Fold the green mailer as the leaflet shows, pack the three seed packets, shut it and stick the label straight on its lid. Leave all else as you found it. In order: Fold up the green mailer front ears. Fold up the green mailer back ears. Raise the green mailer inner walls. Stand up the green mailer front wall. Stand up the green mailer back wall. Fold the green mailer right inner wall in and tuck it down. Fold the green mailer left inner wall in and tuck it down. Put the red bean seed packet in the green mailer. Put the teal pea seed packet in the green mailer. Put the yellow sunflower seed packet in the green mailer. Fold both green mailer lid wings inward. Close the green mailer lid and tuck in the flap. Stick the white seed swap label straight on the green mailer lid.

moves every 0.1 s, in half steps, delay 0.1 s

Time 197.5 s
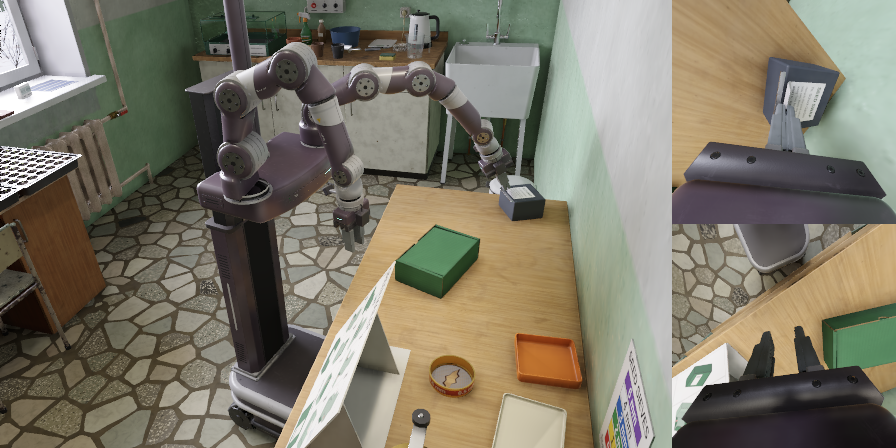C532 R504696540506600507562491578030e472576544 L633713642544590506589456512000e555614639

L518428504
L508432502
L503430501
L497430499
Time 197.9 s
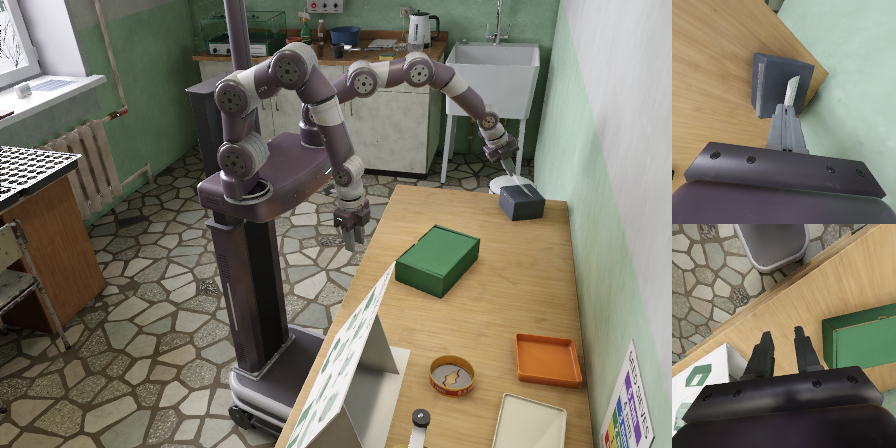C532 R504696540505600507562491578030e472576544 L636699643545589506588455512000e553607639

L492430498
L484432493
L465440474501502502500
L446452448501506502500
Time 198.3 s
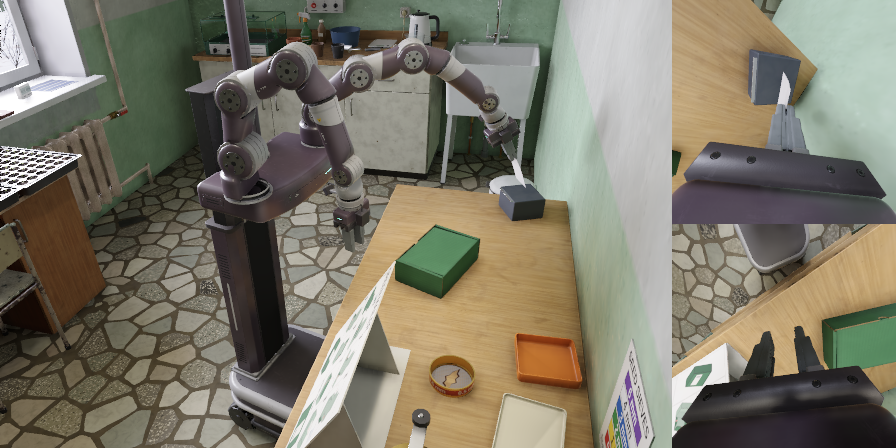C532 R504696540505600507562491578030e472576544 L634685642545589506588454512000e549597638

L441472423500512504500
L447492408499518507500
L453506402499522507500
L455512402499524507500
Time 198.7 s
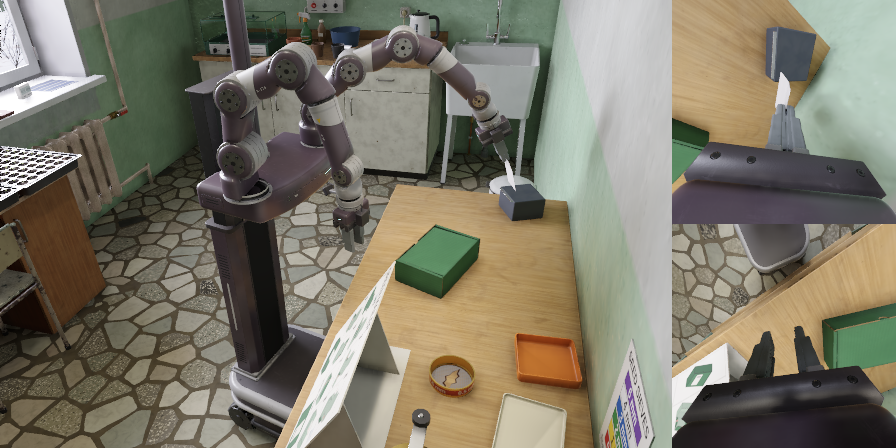C532 R504696540506600507562491578030e472576544 L623680625543590502590457503000e542587632

L455512402499524507500
L451510403499522507500
L445508405500524509500
L440504407500524509500
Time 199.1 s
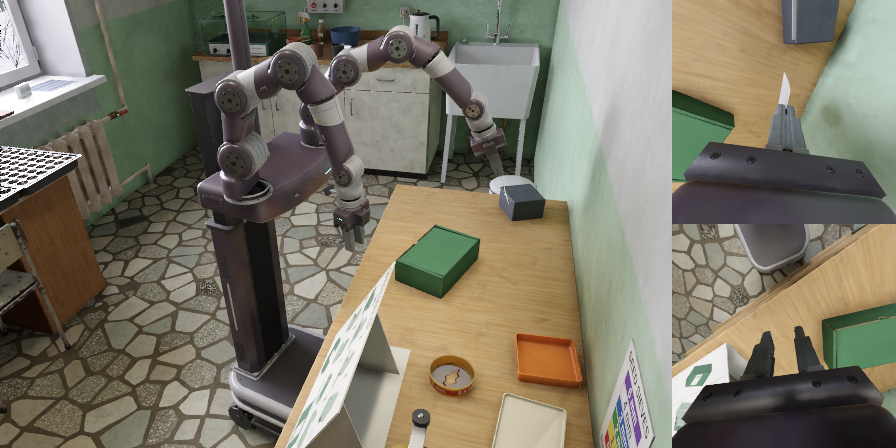C532 R504696540505600507562491578030e472576544 L613683605538592495591462488000e539585623

L434502413499522507500
L429498416501522506500
L426498420501522506500
L428498419500524504500
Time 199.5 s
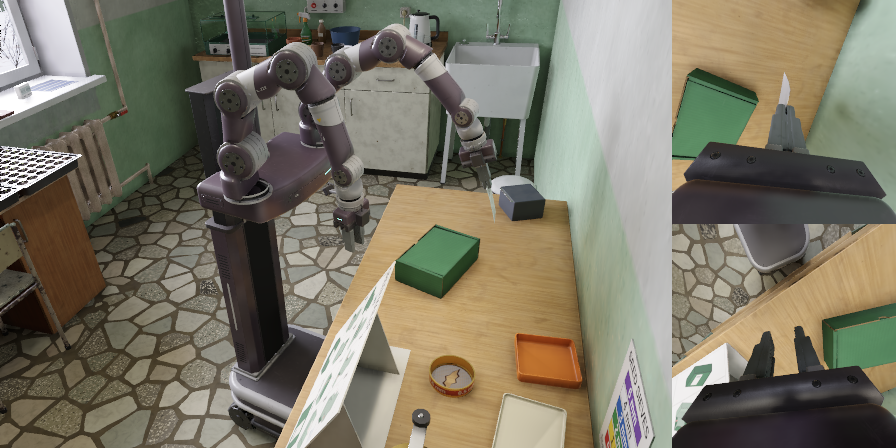C532 R504696540505600507562491578030e472576544 L600683587532594491590466472000e533583615

L430500418500524504500
L431502417500524504500
L433508416499524503500
L433514416499526503500
